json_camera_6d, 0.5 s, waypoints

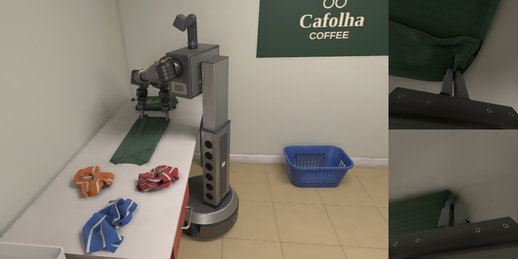R -430 -104 2211, -7 92 39, 12 -38 92, 6. L -218 -91 2166, 4 88 47, 12 -47 88, 6. Base. Camera 1723, -4 -89 -46
{"right": {"position": [-0.430, -0.104, 2.211], "rotation": [-0.991, -0.111, 0.079, 0.116, -0.378, 0.919], "gripper": 0.006}, "left": {"position": [-0.218, -0.091, 2.166], "rotation": [-0.992, -0.019, 0.127, 0.121, -0.468, 0.875], "gripper": 0.006}, "base": [0.000, 0.000, 0.000]}

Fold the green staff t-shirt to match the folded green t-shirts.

{"right": {"position": [-0.431, -0.099, 2.211], "rotation": [-0.991, -0.110, 0.080, 0.116, -0.381, 0.917], "gripper": 0.007}, "left": {"position": [-0.219, -0.085, 2.164], "rotation": [-0.992, -0.017, 0.129, 0.122, -0.463, 0.878], "gripper": 0.007}, "base": [0.000, 0.000, 0.000]}
